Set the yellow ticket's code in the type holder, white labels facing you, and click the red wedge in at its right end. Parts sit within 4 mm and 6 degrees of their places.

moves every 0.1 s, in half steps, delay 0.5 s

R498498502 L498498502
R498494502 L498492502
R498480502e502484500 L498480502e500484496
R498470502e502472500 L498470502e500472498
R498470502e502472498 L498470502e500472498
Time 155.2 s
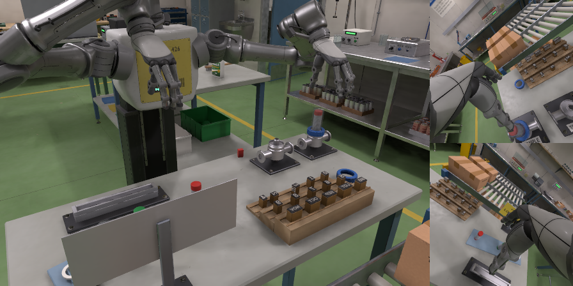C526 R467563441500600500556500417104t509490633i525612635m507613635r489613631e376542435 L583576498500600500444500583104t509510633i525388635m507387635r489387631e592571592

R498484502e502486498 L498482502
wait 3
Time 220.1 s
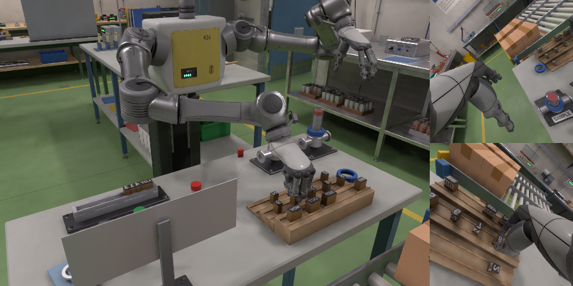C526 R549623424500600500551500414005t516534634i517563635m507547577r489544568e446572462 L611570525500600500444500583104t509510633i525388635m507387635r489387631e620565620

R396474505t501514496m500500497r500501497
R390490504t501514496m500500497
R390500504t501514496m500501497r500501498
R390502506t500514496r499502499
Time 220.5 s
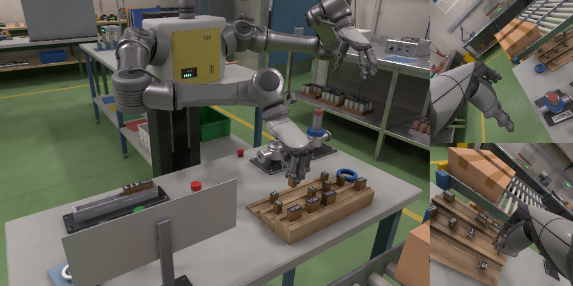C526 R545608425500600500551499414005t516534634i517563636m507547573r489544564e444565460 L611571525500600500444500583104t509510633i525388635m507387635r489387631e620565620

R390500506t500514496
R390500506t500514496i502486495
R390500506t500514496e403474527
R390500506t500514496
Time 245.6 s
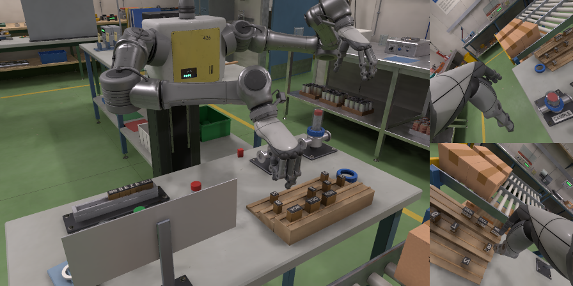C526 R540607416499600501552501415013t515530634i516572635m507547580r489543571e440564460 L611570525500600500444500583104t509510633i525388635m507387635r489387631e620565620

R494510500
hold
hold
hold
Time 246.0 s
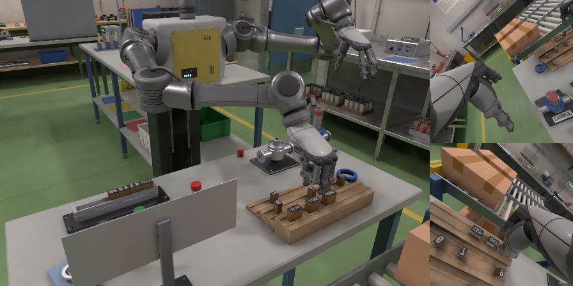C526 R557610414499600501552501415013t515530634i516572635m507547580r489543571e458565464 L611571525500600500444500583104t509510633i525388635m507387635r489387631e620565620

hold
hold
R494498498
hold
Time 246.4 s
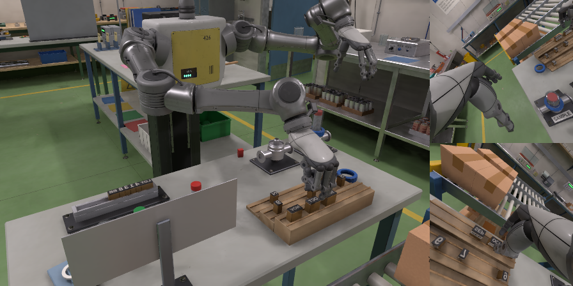C526 R557613414500600500552500415013t515530634i516572635m507547580r489543571e459567465 L611570525500600500444500583104t509510633i525388635m507387635r489387631e620565620

R494498500
hold
hold
R496510500e506500502
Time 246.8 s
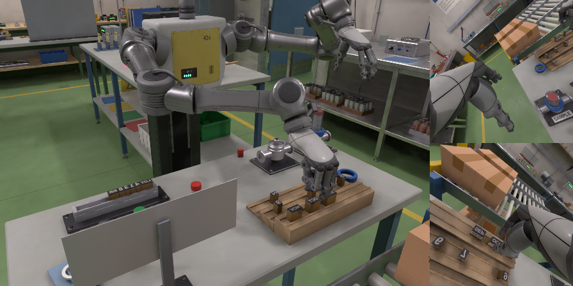C526 R557613414500600500552500415013t515530634i516572635m507547580r489543571e459567465 L611570525500600500444500583104t509510633i525388635m507387635r489387631e620565620

R496520500
R496522500
R496520500
R496516500
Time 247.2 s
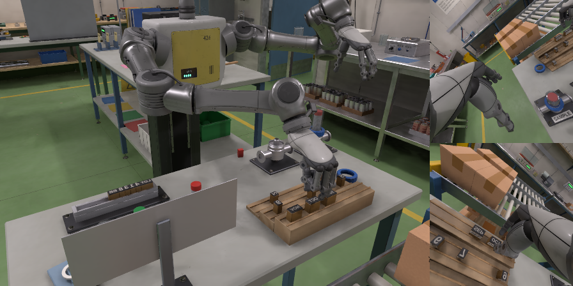C526 R557613414500600500552500415013t515530634i516572635m507547580r489543571e458567465 L611570525500600500444500583104t509510633i525388635m507387635r489387631e620565620

R496510500
R496504500
hold
hold
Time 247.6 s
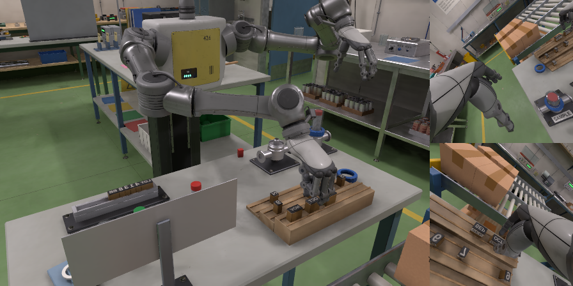C526 R557617414500600500552500415013t515530634i516572635m507547580r489543571e458568465 L611570525500600500444500583104t509510633i525388635m507387635r489387631e620565620

Rt500502500i500498500
Rt501505500i501495500
hold
Rt501505500i501495500
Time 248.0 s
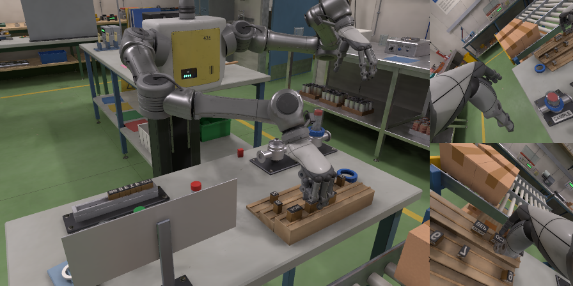C526 R557619413500600500552500415013t515530634i516572635m507547580r489543571e458570465 L611570525500600500444500583104t509510633i525388635m507387635r489387631e620565620

Rt501504500i500495500
Rt500499500i500497500
Rt500505498i500495498
Rt501511496i501490496m500500497r500500497
R496494502t502516495i502487495
R496476502t501514496m500500496r500500497
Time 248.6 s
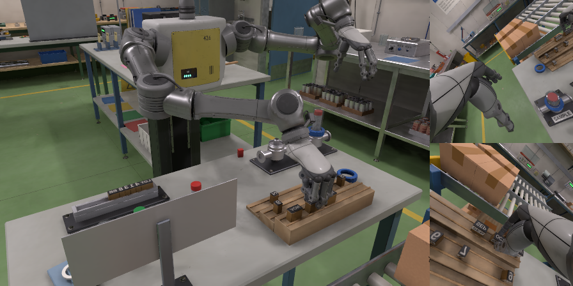C526 R557619413500600500552500415006t516534634i517567636m507547580r489543571e458570465 L611570525500600500444500583104t509510633i525388635m507387635r489387631e620565620

R494450502t501514496m500500497r500500497
R486424503t501513496m500500497r500500497
R472410501t501513496m500500497r500500497
R440428505t501513496m500500497r500501497e445462481
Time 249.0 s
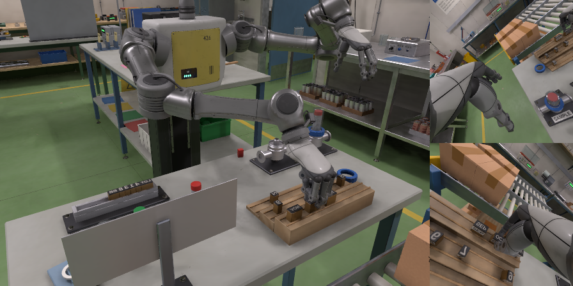C526 R557619413500600500552500415005t516535634i517565635m507547579r489544570e458570465 L611570525500600500444500583104t509510633i525388635m507387635r489387631e620565620

R408456507t501513496m500500497r500501497
R392482505t501513496m500500497r500501497
R386500508t501513496m500500497
R386506508t501513496m500500497r500501498
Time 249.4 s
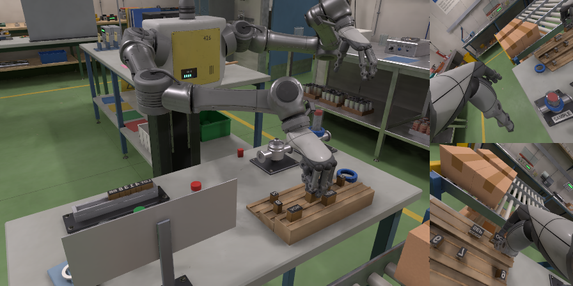C526 R556612414500600500552500415004t516536634i517565635m507547576r489544567e456565464 L611571525500600500444500583104t509510633i525388635m507387635r489387631e620565620

R388506508t501513496m500501497
R388506510t501513496r500502499e396494507
R386506510t501513496e397490513
R386506508t501513496e399484519
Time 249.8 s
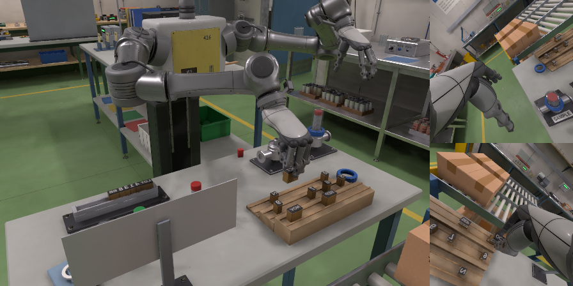C526 R539599415500600499552499415004t516536634i517565635m507547571r489545562e438560459 L611570525500600500444500583104t509510633i525388635m507387635r489387631e620565620

R386508508t501513496
R388508508t500513496
R388506510t500513496
R388506510t500513496
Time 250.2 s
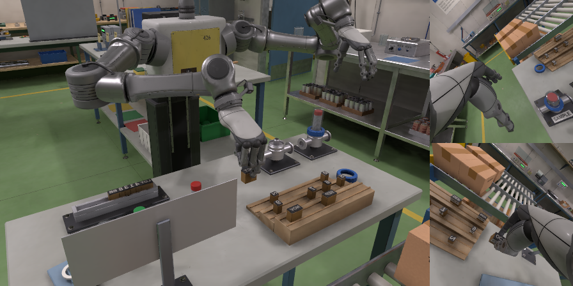C526 R515600417500600499552499415004t516536634i517565635m507548568r489546560e414560459 L611570525500600500444500583104t509510633i525388635m507387635r489387631e620565620

R388504508t500513496
R388504508t500513496
R390504510t500513496
R390506510t500513496
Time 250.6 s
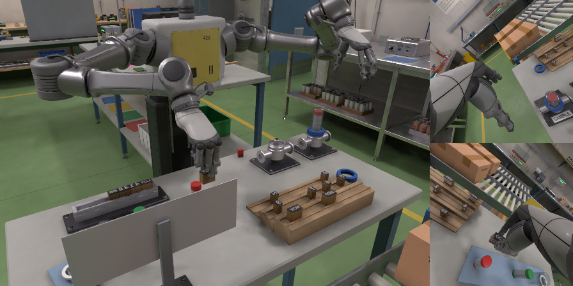C526 R490602418500600499552499415004t516536634i517565635m507548568r489547560e390556466 L611570525500600500444500583104t509510633i525388635m507387635r489387631e620565620

R390506510t500513496
R390504510t500513496
R392506509t500513496
R396516511t500513496
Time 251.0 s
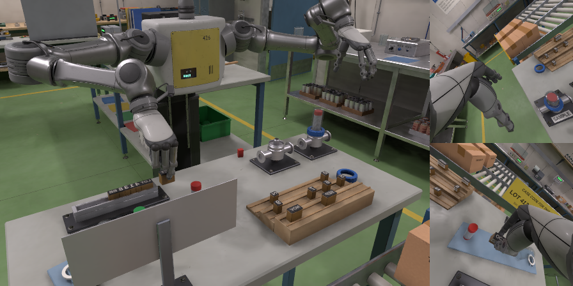C526 R469603420500600500552500415004t516536634i517565635m507548568r489547560e369548477 L611570525500600500444500583104t509510633i525388635m507387635r489387631e620565620

R406530511t500513496
R442546511t500513496
R478556509t500513496
R498548506t500513496
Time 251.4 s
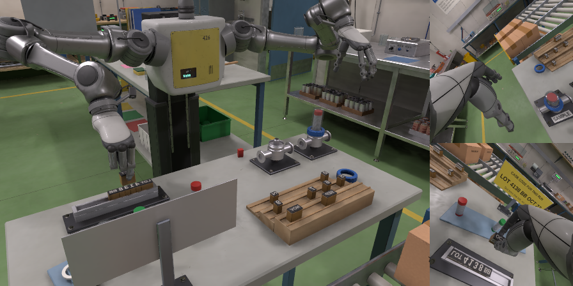C526 R441605422500600500552500415004t516536634i517565635m507548568r489547560e355534493 L611570525500600500444500583104t509510633i525388635m507387635r489387631e620565620

R502530506t500513496
R502512506t500513496
Rt500513496
R500498504t500513496
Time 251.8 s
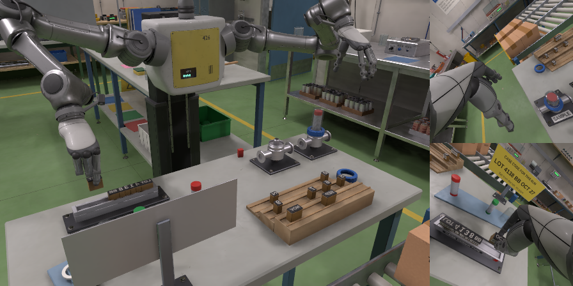C526 R423611424500600500552500415004t516536634i517565635m507548568r489547560e351524502 L611570525500600500444500583104t509510633i525388635m507387635r489387631e620565620

Rt500513496
Rt500513496
R502502504500502500500t500513496
R504504506t500513496
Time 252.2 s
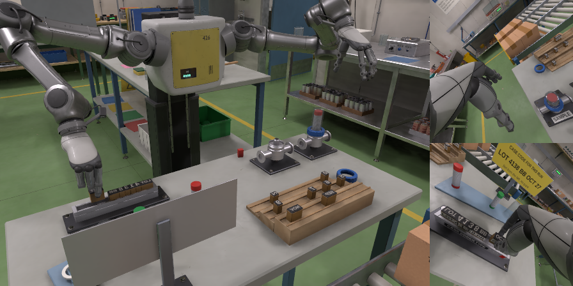C526 R422619425500600500552500415004t516536634i517565635m507548568r489547560e351528500 L611570525500600500444500583104t509510633i525388635m507387635r489387631e620565620

R504506506t500513496
R506506506t500513496
R504506506t500513496
R502508506t500513496
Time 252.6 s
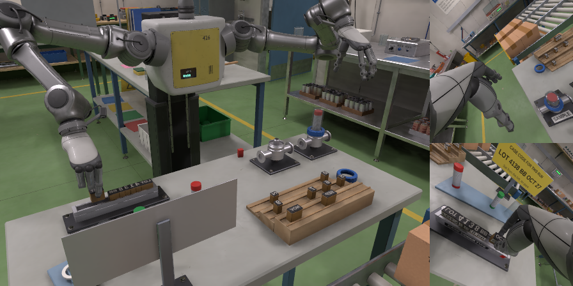C526 R423619425500600500552500414004t516536634i517565635m507548568r489547560e351528500 L611570525500600500444500583104t509510633i525388635m507387635r489387631e620565620

R502508504t499513496
R502508504t499513496
R502508504t499513496
R504504506t499513496
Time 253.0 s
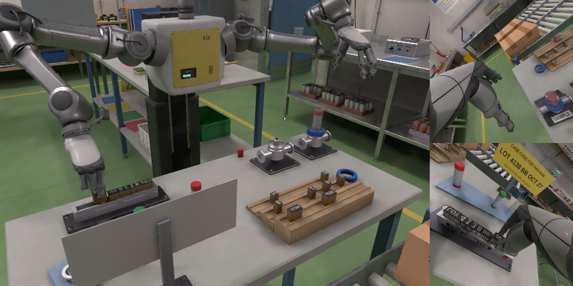C526 R424621425500600500551500414004t516536634i517565635m507548568r489547560e351529499 L611570525500600500444500583104t509510633i525388635m507387635r489387631e619565620

R504500506t499513496
R502500504t499513496
Rt499513496
Rt499513496
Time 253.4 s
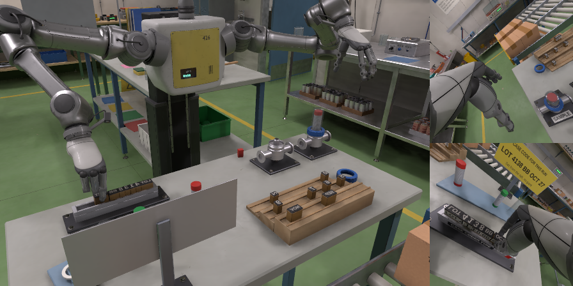C526 R424623426500600500551500414004t516536634i517565635m507548568r489547560e351531499 L611570525500600500444500583104t509510633i525388635m507387635r489387631e620565620

Rt499513496
Rt499513496
Rt499513496
Rt499507498i501493498
